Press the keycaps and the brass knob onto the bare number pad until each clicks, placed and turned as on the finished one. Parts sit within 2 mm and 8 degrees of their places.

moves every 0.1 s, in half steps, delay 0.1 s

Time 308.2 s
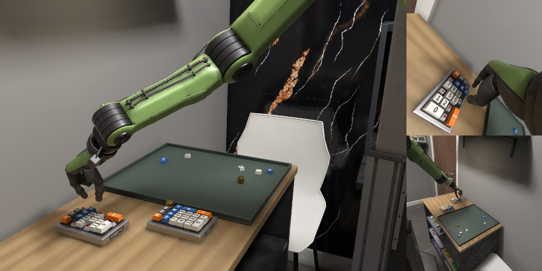C518 R436603470510596525407500536013t515527625i515567626m506544574r490541566e515524474

R526500554506464512500
R535508563503464510500
R540512569499464507500
R546516574496464502500
R550518575494464498500
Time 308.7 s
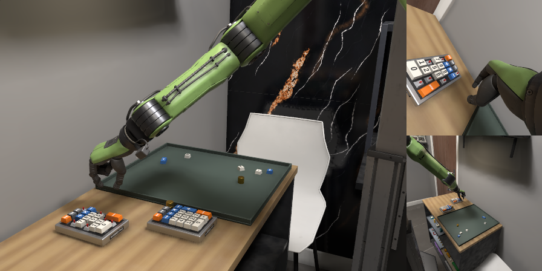C518 R444604486493596528400491504013t515527625i515566626m506544574r490541566e525519500

R554518573493464492500
R557514570491464488500
R562512567490466487500
R562510564491466485500
R562508557491466485500
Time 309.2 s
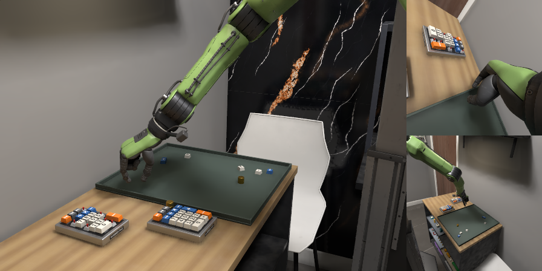C518 R459608504493598519404499472013t515527625i515566626m506544574r490541566e530506516

R566504552491466485500
R570502550493466487500
R574500548493466487500
R583496550491466488500
R589492555491466488500
